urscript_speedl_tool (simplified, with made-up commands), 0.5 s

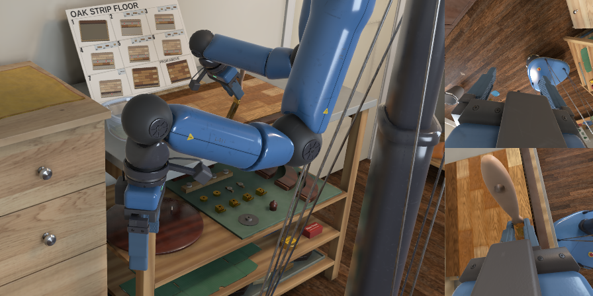R 88 709 1775, 47 78 41, 66 0 -75, 22. L -85 618 860, 0 100 0, 7 0 100, 94. Base. Camera 1626, 3 45 89, 100 -7 0

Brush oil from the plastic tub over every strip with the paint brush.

right: speedl(in_tool([0.228, 0.000, 0.193, 0.00, 0.20, 0.00]), a=5)
right: rq_move(255)
left: speedl(in_tool([0.000, 0.000, 0.000, 0.00, 0.00, 0.00]), a=5)
left: rq_move(0)
set_base([0.000, 0.000, 0.000])
